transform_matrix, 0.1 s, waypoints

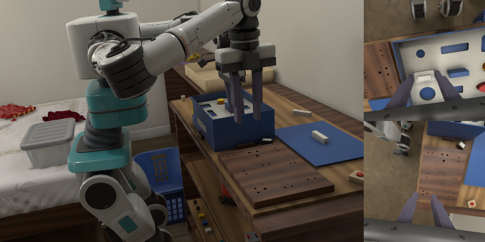R 370 -423 214, 0 0 -100, 100 7 0, 37. L 429 -121 113, 11 0 -99, -7 100 0, 61. Base. Camera 132 -1187 510, 10 93 -35, 99 -14 -10
right matrix: -0.066 0.998 0.002 0.370 0.998 0.066 -0.001 -0.423 -0.001 0.002 -1.000 0.214; gripper: 0.037
left matrix: -0.992 -0.068 0.107 0.429 -0.069 0.998 0.004 -0.121 -0.107 -0.004 -0.994 0.113; gripper: 0.061
base: 0.000 0.000 0.000

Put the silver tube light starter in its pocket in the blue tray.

right matrix: -0.074 0.997 -0.001 0.369 0.997 0.074 0.000 -0.423 0.000 -0.001 -1.000 0.214
left matrix: -0.991 -0.077 0.107 0.429 -0.077 0.997 0.004 -0.122 -0.107 -0.004 -0.994 0.147
base: 0.000 0.000 -0.001
